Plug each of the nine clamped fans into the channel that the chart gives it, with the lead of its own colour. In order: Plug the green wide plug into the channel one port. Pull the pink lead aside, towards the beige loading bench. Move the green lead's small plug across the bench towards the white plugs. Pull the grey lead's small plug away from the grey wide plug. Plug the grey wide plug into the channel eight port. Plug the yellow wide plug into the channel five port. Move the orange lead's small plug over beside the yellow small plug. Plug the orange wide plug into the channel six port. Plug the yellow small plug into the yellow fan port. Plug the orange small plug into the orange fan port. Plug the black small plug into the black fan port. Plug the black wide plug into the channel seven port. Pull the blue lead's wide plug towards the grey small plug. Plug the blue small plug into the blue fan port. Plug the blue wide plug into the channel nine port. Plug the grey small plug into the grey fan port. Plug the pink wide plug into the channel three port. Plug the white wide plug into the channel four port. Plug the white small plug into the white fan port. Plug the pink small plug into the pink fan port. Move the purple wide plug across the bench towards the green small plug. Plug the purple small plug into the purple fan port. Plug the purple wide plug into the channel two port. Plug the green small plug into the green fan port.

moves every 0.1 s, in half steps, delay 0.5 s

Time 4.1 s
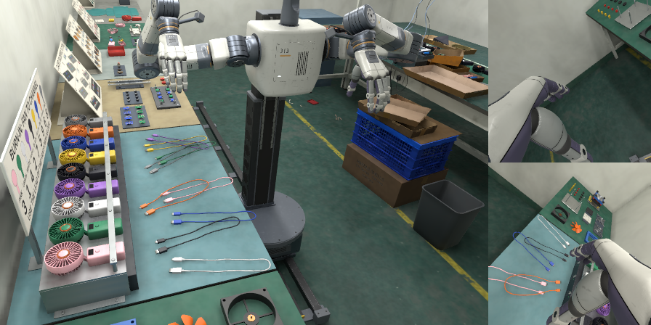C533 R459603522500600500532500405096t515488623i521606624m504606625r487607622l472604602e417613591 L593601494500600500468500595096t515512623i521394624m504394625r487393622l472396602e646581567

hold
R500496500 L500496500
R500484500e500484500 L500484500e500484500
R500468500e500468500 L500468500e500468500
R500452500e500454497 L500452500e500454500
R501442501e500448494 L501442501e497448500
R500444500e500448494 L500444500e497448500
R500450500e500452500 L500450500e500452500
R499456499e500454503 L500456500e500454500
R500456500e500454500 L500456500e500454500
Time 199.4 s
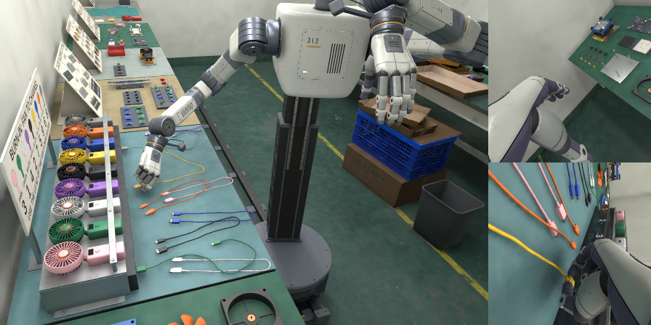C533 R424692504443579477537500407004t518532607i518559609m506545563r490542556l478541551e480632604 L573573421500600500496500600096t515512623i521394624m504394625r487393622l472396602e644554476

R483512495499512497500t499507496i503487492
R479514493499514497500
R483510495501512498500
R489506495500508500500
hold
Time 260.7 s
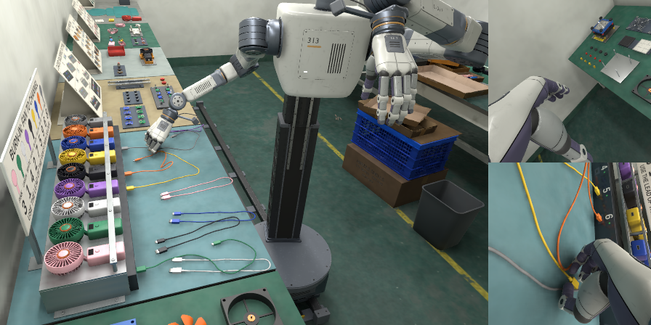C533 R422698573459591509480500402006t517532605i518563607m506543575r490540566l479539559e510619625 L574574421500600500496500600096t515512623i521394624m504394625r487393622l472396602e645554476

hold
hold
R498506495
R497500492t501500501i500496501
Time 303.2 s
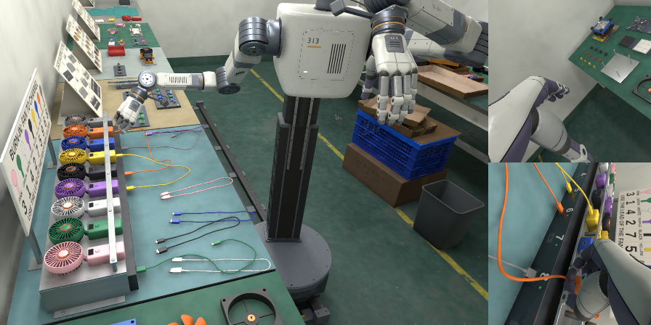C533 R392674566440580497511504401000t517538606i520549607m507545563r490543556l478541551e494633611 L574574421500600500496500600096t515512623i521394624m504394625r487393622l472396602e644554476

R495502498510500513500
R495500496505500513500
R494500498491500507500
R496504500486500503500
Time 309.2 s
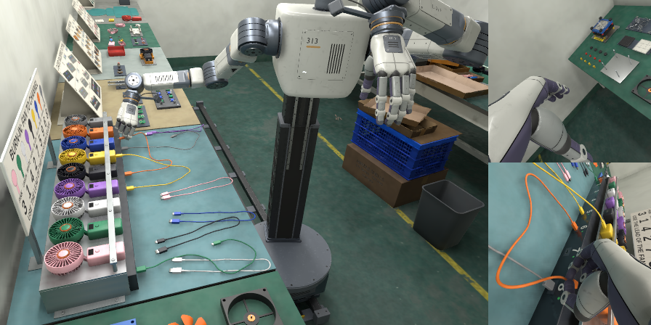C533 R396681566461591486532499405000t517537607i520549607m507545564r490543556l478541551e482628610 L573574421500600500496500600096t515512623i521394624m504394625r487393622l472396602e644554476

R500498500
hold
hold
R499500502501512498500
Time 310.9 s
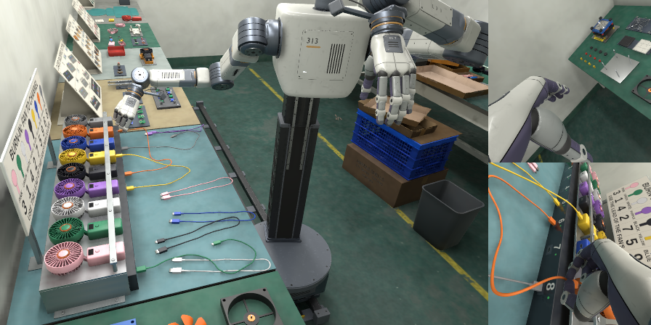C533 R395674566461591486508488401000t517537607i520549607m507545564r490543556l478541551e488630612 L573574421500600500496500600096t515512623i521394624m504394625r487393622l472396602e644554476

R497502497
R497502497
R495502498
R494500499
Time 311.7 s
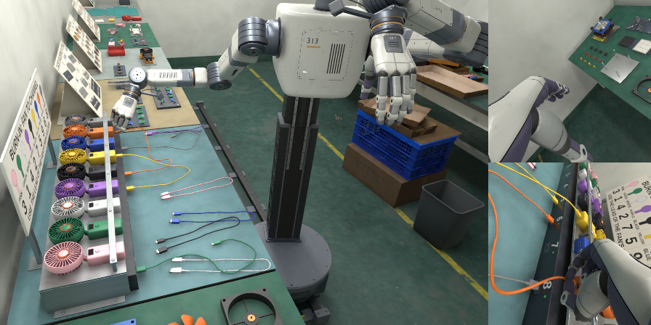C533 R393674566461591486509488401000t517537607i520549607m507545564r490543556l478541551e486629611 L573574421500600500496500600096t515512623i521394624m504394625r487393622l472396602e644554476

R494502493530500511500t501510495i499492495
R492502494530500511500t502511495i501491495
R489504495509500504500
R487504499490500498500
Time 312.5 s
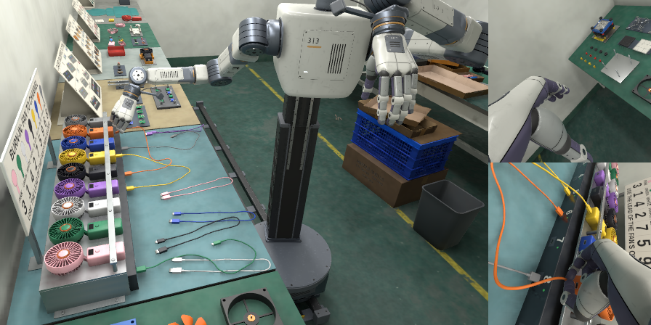C533 R392674566455589503509508401000t517537606i520548607m507545563r490543556l478541551e485627613 L574574421500600500496500600096t515512623i521394624m504394625r487393622l472396602e644554476

hold
hold
Rm500500501
hold
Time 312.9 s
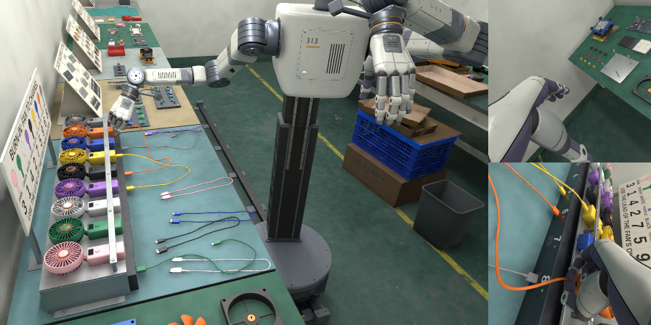C533 R391674565457590497509500400000t517537607i520549607m507545563r490543556l478541551e484627612 L573574421500600500496500600096t515512623i521394624m504394625r487393622l472396602e644554476

hold
R508502501
R519506506
R521514507
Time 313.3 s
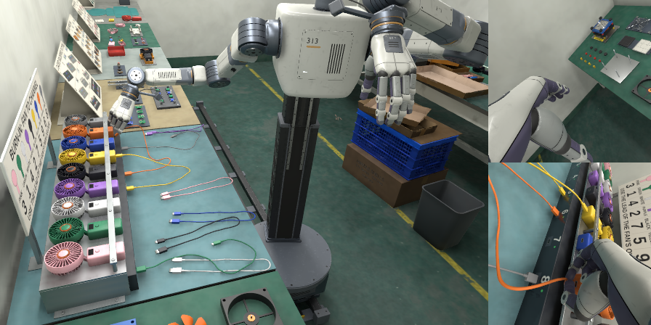C533 R391674565457590497509500400000t516537607i520549608m507545563r490543556l478541551e484627612 L573574421500600500496500600096t515512623i521394624m504394625r487393622l472396602e644554476

R515522505
R507530499
R503534499
R500534500
R500530500
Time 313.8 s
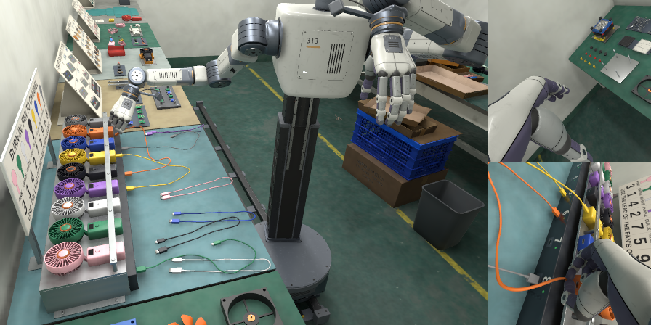C533 R392675566457590497509500400000t516537607i520549608m507545564r490543556l478541551e485628612 L573574421500600500496500600096t515512623i521394624m504394625r487393622l472396602e644554476

R500520500
hold
R502494501
R507480503
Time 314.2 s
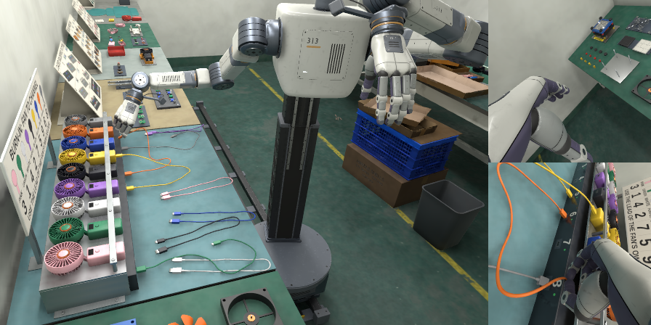C533 R394680566457590496509500400000t516537607i520549607m507545564r490543556l478541551e488630612 L573574421500600500496500600096t515512623i521394624m504394625r487393622l472396602e644554476

R509468504
R505462502
R500462500
R496468498
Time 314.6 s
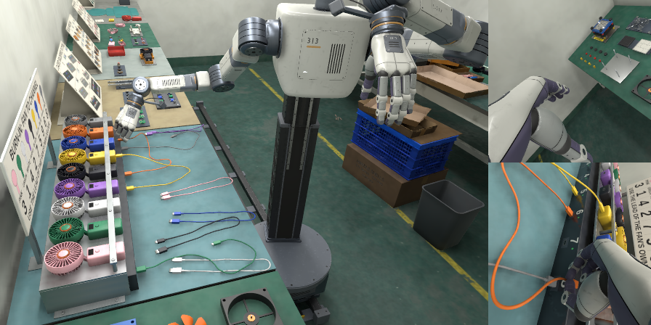C533 R394684566457590496509500400000t516538606i520549608m507545564r490543556l478541551e488631610 L573574421500600500496500600096t515512623i521394624m504394625r487393622l472396602e644554476

R495480498
R496490498
hold
hold
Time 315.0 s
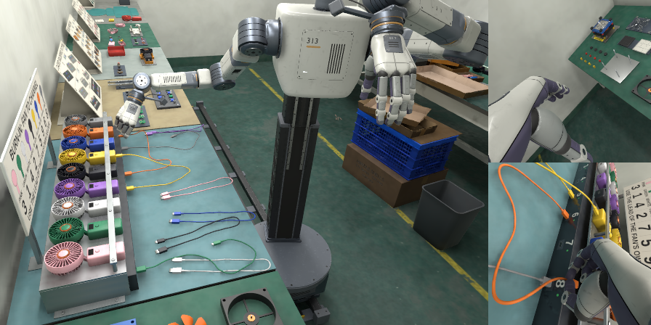C533 R396679567457590497509500400000t516538606i520549608m507545564r490543556l478541551e489629612 L573574421500600500496500600096t515512623i521394624m504394625r487393622l472396602e644554476

hold
R496498498503506503500
R495496498505512504500
R495496498505512504500
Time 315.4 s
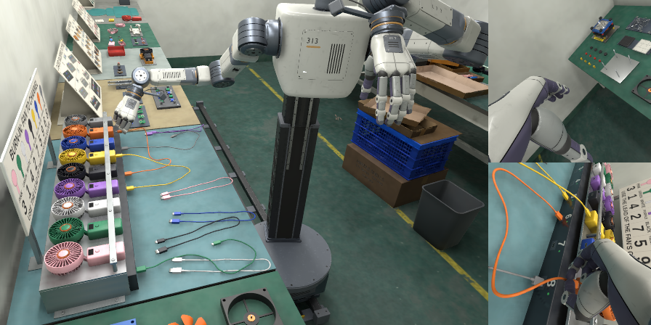C533 R395674566457590497509500400000t516538606i520549608m507545564r490543556l478541551e488628613 L573574421500600500496500600096t515512623i521394624m504394625r487393622l472396602e644554476

hold
hold
hold
hold
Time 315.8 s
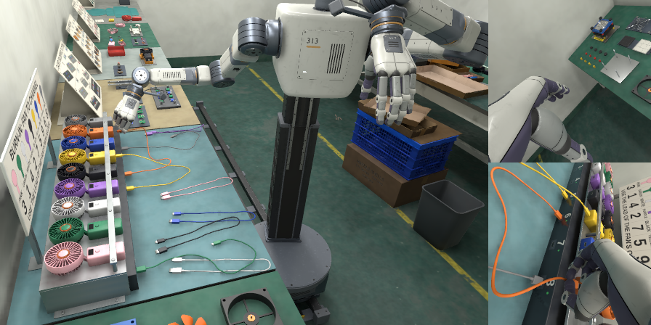C533 R395674566456590498506501400000t516538606i520549608m507545564r490543556l478541551e488628614 L573574421500600500496500600096t515512623i521394624m504394625r487393622l472396602e644554476

R497502501
hold
R496502498
R496502498
R495502498
hold
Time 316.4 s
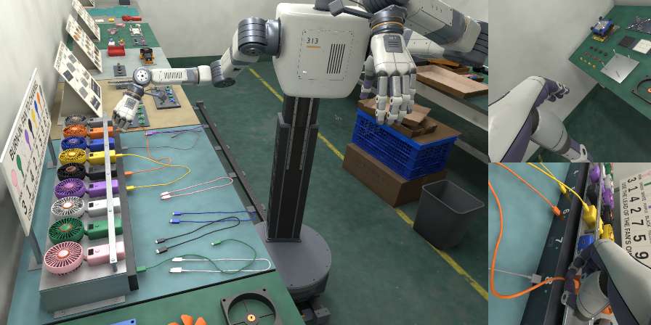C533 R394674566455589501502503400000t516538606i520549608m507545564r490543556l478541551e489628614 L573574421500600500496500600096t515512623i521394624m504394625r487393622l472396602e644554476

R495500498
R495500498i501494496
R493500497502500501500t502507497
R493500497507500503500t502508497i501493496m500500499
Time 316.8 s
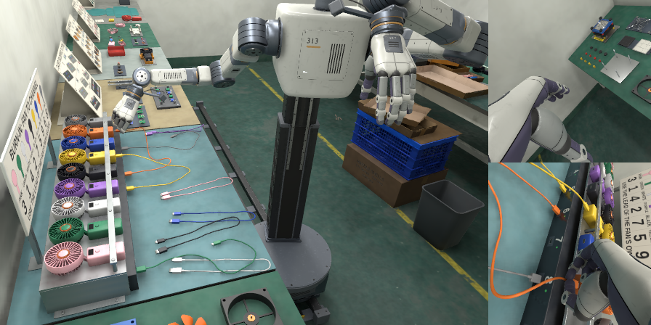C533 R393674566455589501502503400000t516538606i520549608m507545564r490543556l478541551e488628613 L573574421500600500496500600096t515512623i521394624m504394625r487393622l472396602e644554476

R493502497513500506500t502509496i501492495
R493500497506500502500i501492494
R490500498496500498500t502511495i501491494
R489500500493500497500i501491493
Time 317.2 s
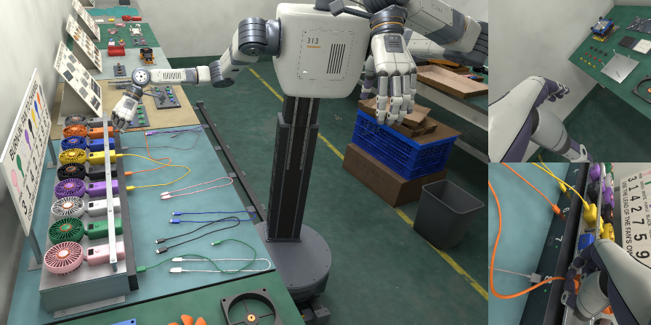C533 R393674566455589502502503400000t516538606i520549608m507545564r490543556l478541551e488628613 L573574421500600500496500600096t515512623i521394624m504394625r487393622l472396602e644554476

hold
hold
hold
R491502496
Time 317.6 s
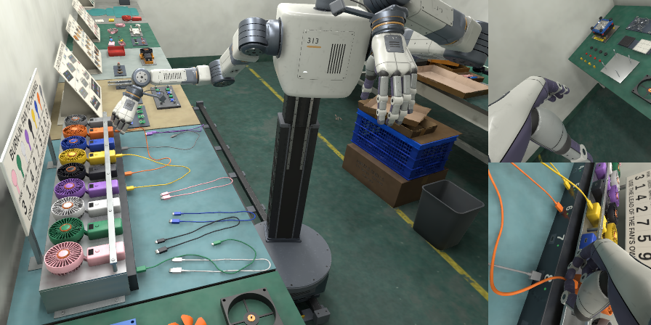C533 R393674566453588506502508400000t517538606i520549608m507545563r490543556l478541551e487627614 L573574421500600500496500600096t515512623i521394624m504394625r487393622l472396602e644554476

R493502495
R493502495504500502500
R493502495506500502500
R493500495498500499500
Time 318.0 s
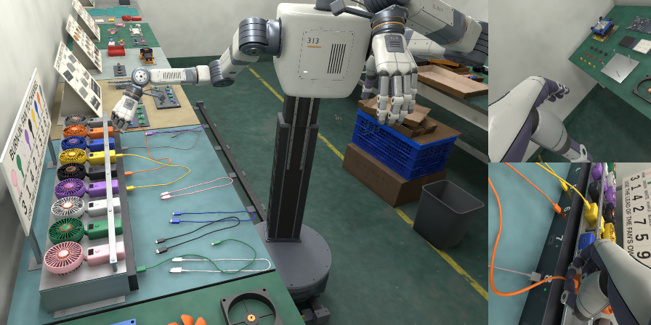C533 R393674566455589503502505400000t517538606i520549607m507545563r490543556l478541551e487628613 L574574421500600500496500600096t515512623i521394624m504394625r487393622l472396602e644554476

R493500495490500498500
R493502497494500499500
R493502497504500502500
hold
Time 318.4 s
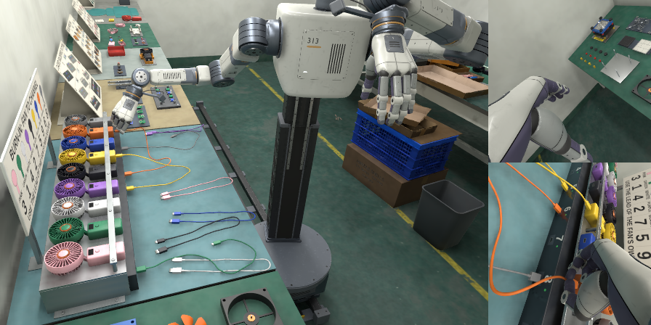C533 R393674566454589504502506400000t517538606i520549607m507545563r490543556l478541551e487628613 L573573421500600500496500600096t515512623i521394624m504394625r487393622l472396602e644554476

R491500496500500500500
hold
hold
hold
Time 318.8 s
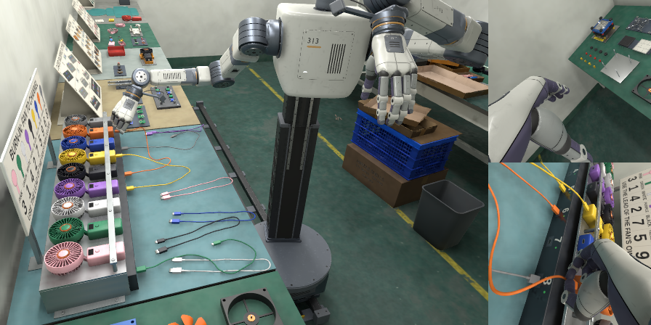C533 R393674565455589502502504400000t517538606i520549607m507545563r490543556l478541551e488628613 L573574421500600500496500600096t515512623i521394624m504394625r487393622l472396602e644554476

R493502501
R497500503
hold
R499500502
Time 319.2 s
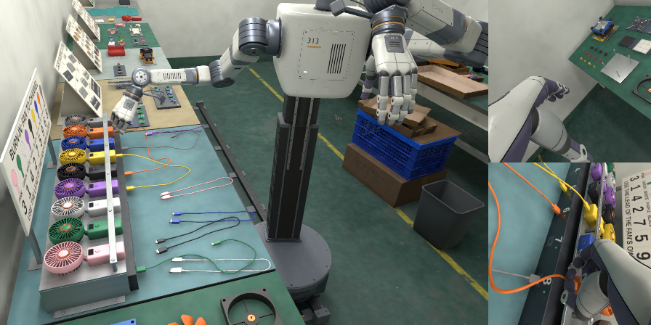C533 R393674565454589503502505400000t517538606i520549607m507545563r490543556l478541551e487628613 L574574421500600500496500600096t515512623i521394624m504394625r487393622l472396602e644554476

R502500501
hold
hold
hold
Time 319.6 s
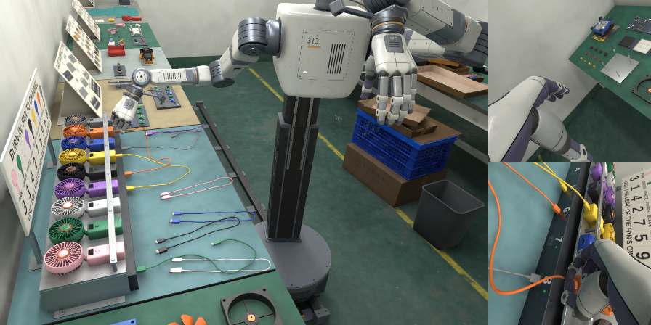C533 R393674566454589503502505400000t517538606i520549607m507545563r490543556l478541551e488628613 L573574421500600500496500600096t515512623i521394624m504394625r487393622l472396602e644554476

hold
hold
hold
R498500499
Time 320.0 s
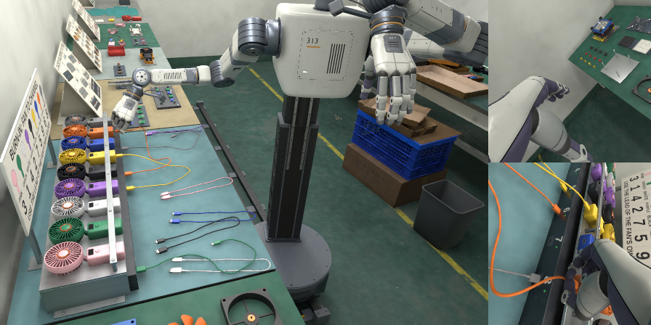C533 R393674566454589503502504400000t516538606i520549608m507545563r490543556l478541551e488628614 L573574421500600500496500600096t515512623i521394624m504394625r487393622l472396602e644554476

hold
R496502498
R495502498
R494502498502500501500
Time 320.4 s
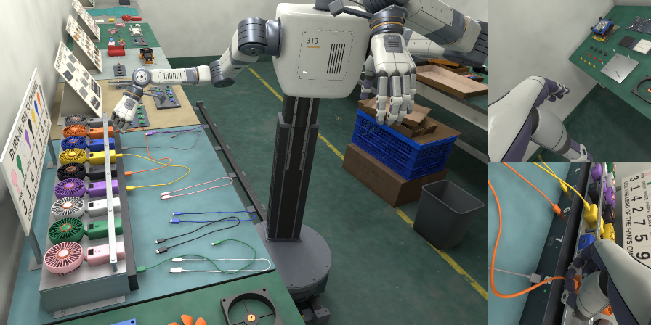C533 R393674566454589503502504400000t516538606i520549608m507545563r490543556l478541551e488628614 L573574421500600500496500600096t515512623i521394624m504394625r487393622l472396602e644554476

R494500498506500502500
R493500497509500504500
R492500499500500500500
R490500498488500497500
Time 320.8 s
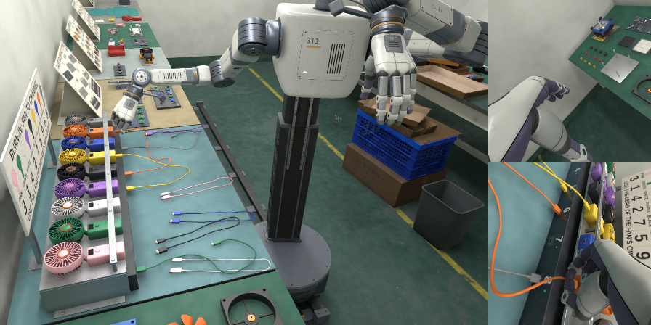C533 R393674566454589503502504400000t516538606i520549608m507545563r490543556l478541551e488628614 L573574421500600500496500600096t515512623i521394624m504394625r487393622l472396602e644554476

R489500500490500498500
R490502498500500500500
hold
hold
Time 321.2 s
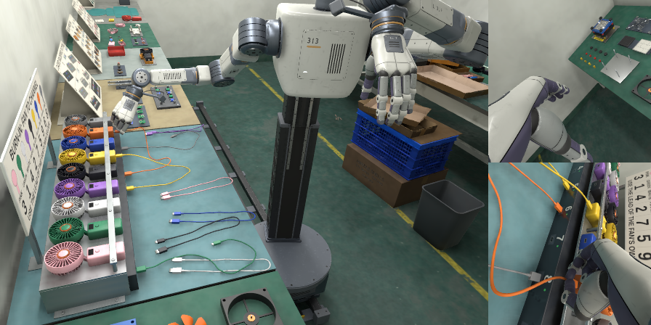C533 R393674566453588506502508400000t517538606i520549607m507545563r490543556l478541551e488627614 L573574421500600500496500600096t515512623i521394624m504394625r487393622l472396602e644554476

hold
R492500499490500498500t502511494i502490493
R489500500485500495500t502512494
R489502500495500498500
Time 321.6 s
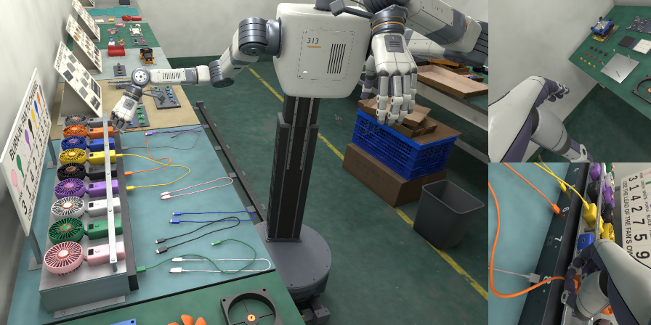C533 R393674566455589503502504400000t517538606i520549607m507545563r490543556l478541551e487628613 L573573421500600500496500600096t515512623i521394624m504394625r487393622l472396602e644554476

R487502499511500505500
R486502498522500510500
R485502500522500510500e491494500
R482502501507500503500e493512486
R483502499491502496500i502490493e494520480
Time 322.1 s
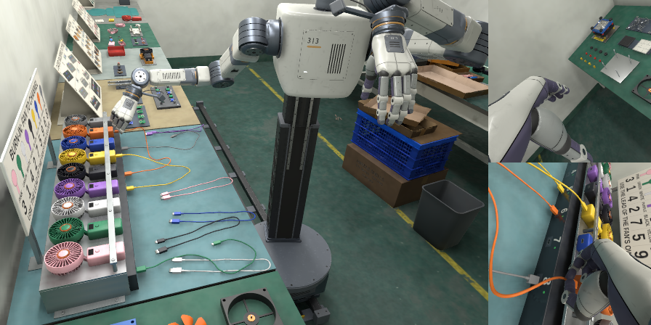C533 R393674565456590499503500400000t516538606i520549607m507545563r490543556l478541551e487628613 L574574421500600500496500600096t515512623i521394624m504394625r487393622l472396602e644554476

R483504499486502496500
hold
hold
R490500498500500500500
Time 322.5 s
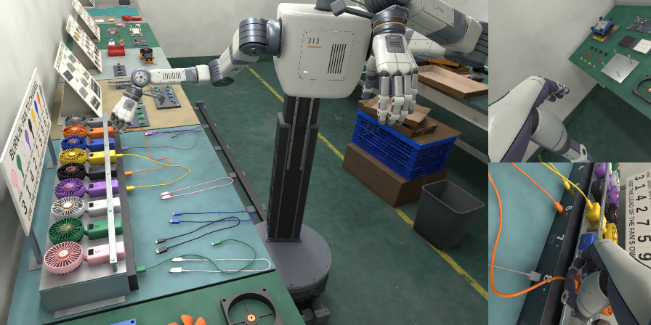C533 R392674566453588507503510401000t516539606i520549607m507545563r490543556l478541551e487627614 L574574421500600500496500600096t515512623i521394624m504394625r487393622l472396602e644554476

hold
hold
R488502497
hold
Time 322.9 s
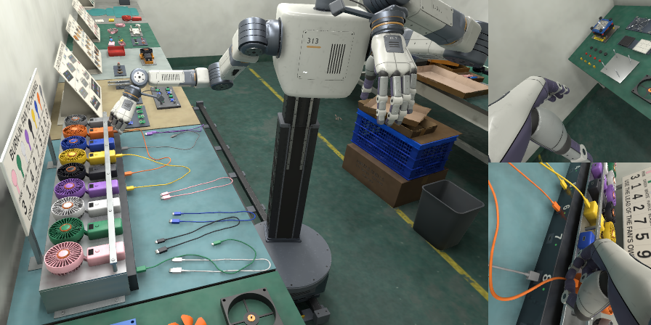C533 R391674566454589503502505400000t516539606i520549607m507545563r490543556l478541551e487630611 L573574421500600500496500600096t515512623i521394624m504394625r487393622l472396602e644554476

hold
R490502498
R496500498
R502500501
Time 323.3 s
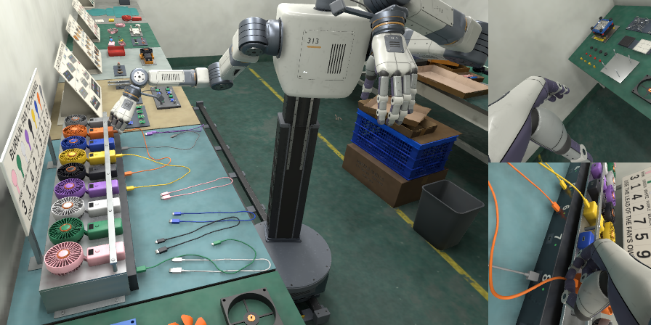C533 R391674566455589503503505400000t516539606i520549607m507545563r490543556l478541551e486630611 L574574421500600500496500600096t515512623i521394624m504394625r487393622l472396602e644554476

R504500502
hold
R497500501
R496502500i502489492
hold
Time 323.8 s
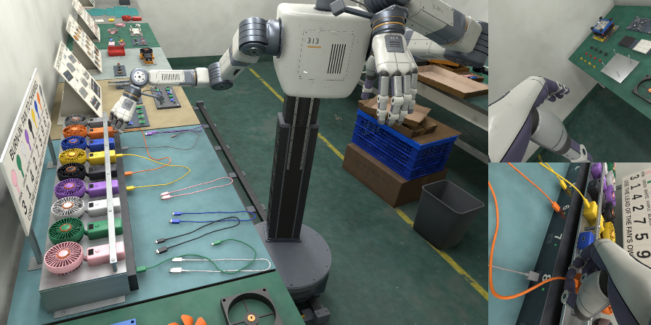C533 R391674566454589503503505400000t516539606i520549607m507545563r490543556l478541551e487630611 L574574421500600500496500600096t515512623i521394624m504394625r487393622l472396602e644554476

hold
hold
R498500499t503510494i502491493m500500501
R500500500t502502497i500501497m500499505r500498504l500499501
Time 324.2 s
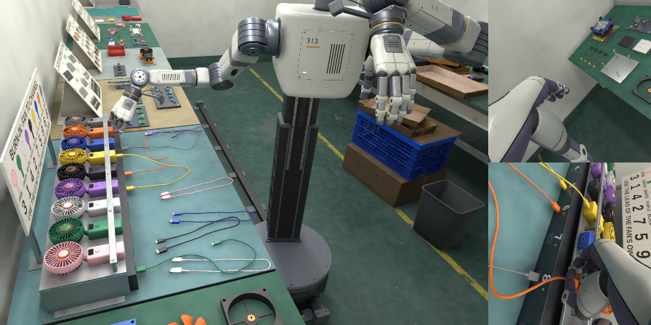C533 R391674566454589503502505400000t516539606i520549608m507545563r490543556l478541551e487630611 L573574421500600500496500600096t515512623i521394624m504394625r487393622l472396602e644554476

Rt501494501i498512500m500499506r500496505l501498506
Rt501490501i498515501m499499509r500499505l500498505
Rt502489502i498515502r500500503
Rt501494500i499511501m500500505r500500502l500500502
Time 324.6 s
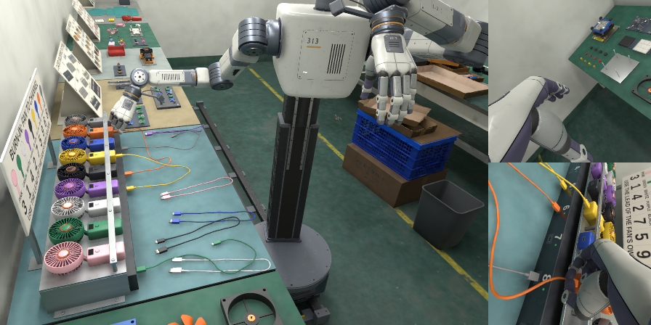C533 R391674566454589503503505400000t516539606i520549608m507545563r490543556l478541551e487630611 L573574421500600500496500600096t515512623i521394624m504394625r487393622l472396602e644554476

Rt500499500i499503500r500500502
Ri500499500r500500502l501500502
Ri500497500r500500502
R509490500500496500500r500500502l500500502
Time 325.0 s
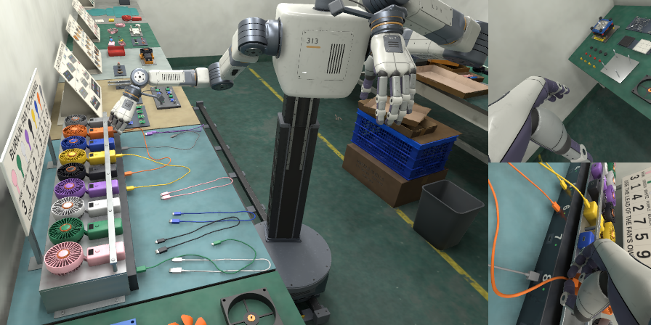C533 R392674566454589503503505400002t517534607i518558607m507543570r490540561l479539556e487630611 L573574421500600500496500600096t515512623i521394624m504394625r487393622l472396602e644554476

R524472500499488497500l500500501
R548462486499480497500
R567464462499478497500
R578476436499480497500
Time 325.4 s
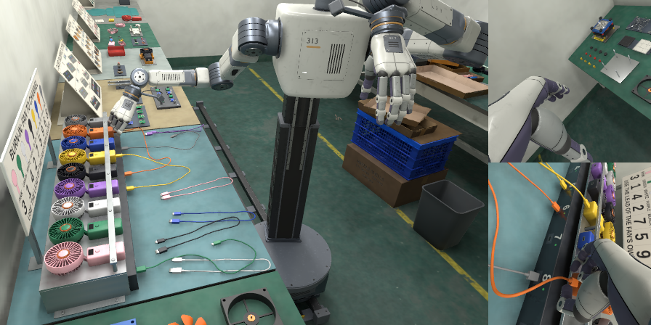C533 R391674566454589503502505400011t518529607i517567608m507543574r490540564l478539558e487630611 L573574421500600500496500600096t515512623i521394624m504394625r487393622l472396602e644554476

R582488422499484497500
R580496417499488497500
R574498415499490497500
R568498410498492499500
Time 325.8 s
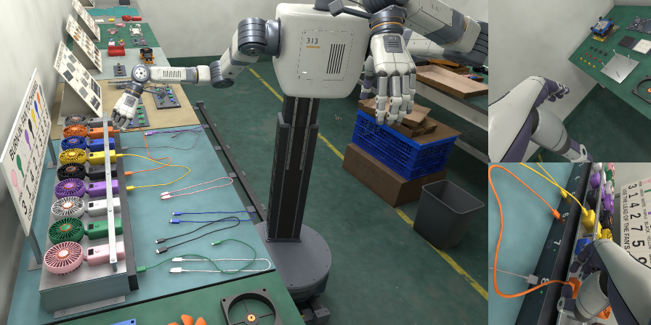C533 R396670565455589500509504401010t517529607i517565608m507543574r490540566l478539559e489628614 L573574421500600500496500600096t515512623i521394624m504394625r487393622l472396602e644554476

R559500404498492499500
R551504398498492499500e491530466
R544504395499494497500e481534459
R540506393499494497500e475536452
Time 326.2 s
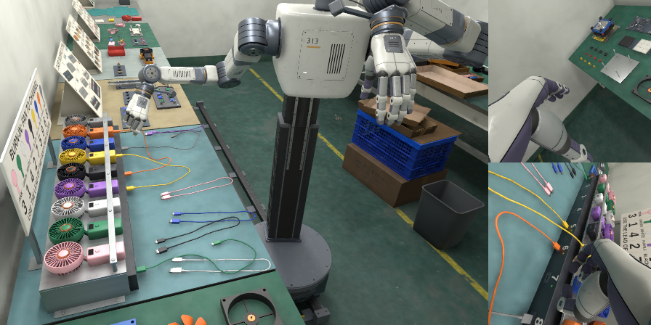C533 R411667551456590494520504402010t517529607i517565608m507543574r490540566l478539559e495629615 L573574421500600500496500600096t515512623i521394624m504394625r487393622l472396602e644554476

R540506393
R540506393498494499500
R542504394498494499500
R542504394e475534432
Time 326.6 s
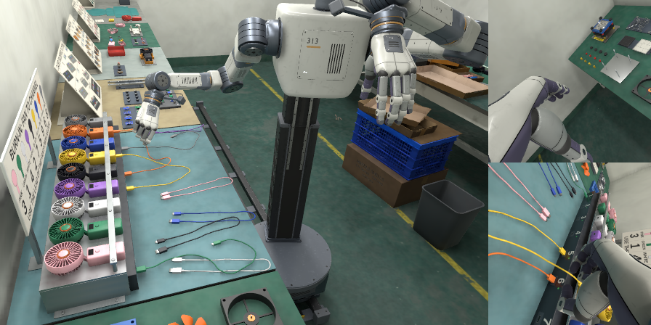C533 R423667533457590492525503403010t517529607i517565608m507543574r490540566l478539559e495633611 L573573421500600500496500600096t515512623i521394624m504394625r487393622l472396602e644554476

R540504393500496500500e476536426
R540506393500494500500e477532422
R540506393498494499500e478528421
R539508395498494499500e481526420
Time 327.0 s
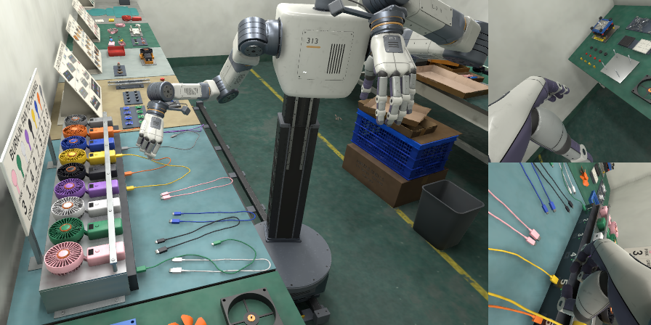C533 R432668510459590490529502404010t517529607i517565608m507543574r490540566l478539559e489641599 L573574421500600500496500600096t515512623i521394624m504394625r487393622l472396602e644554476

R541512396498492499500e486524417
R540520398500492500500
R542530398499490497500
R542538403499490497500
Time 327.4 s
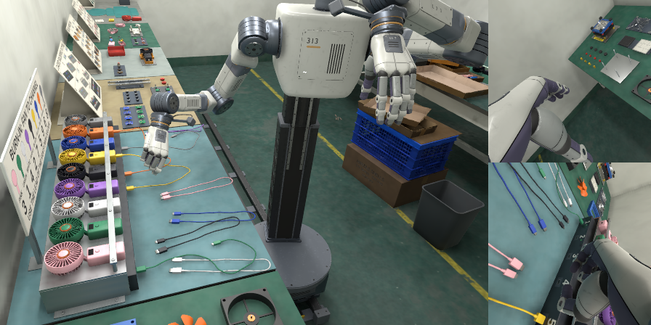C533 R439669492459591489532502405010t517529607i517565608m507543574r490540566l478539559e485646588 L573574421500600500496500600096t515512623i521394624m504394625r487393622l472396602e644554476

R542542405498488499500
R539538415498490499500e513512431
R534532427498490499500
R523524451
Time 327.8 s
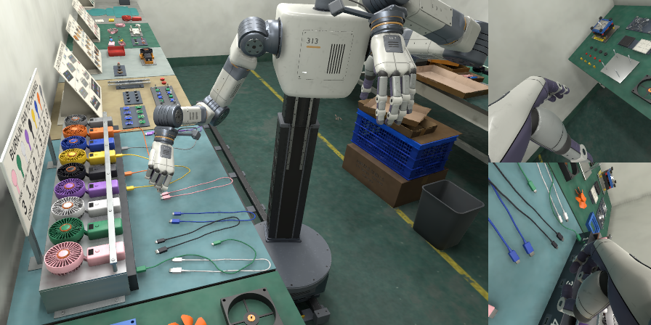C533 R446672472460591486536502407010t517529607i517565608m507543574r490540566l478539559e482651572 L573573421500600500496500600096t515512623i521394624m504394625r487393622l472396602e644554476

R510512476
hold
R500498500498500499500
hold
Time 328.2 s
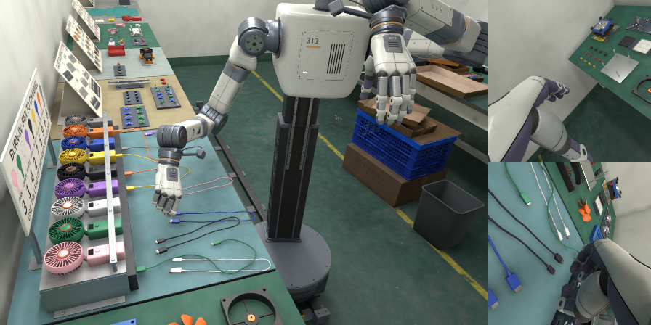C533 R454679453462591483542501409010t517529607i517565608m507543574r490540566l478539559e482653558 L573574421500600500496500600096t515512623i521394624m504394625r487393622l472396602e644554476

R500504500
R497524501500502500500
R496548500500504500500
R494566499500506500500
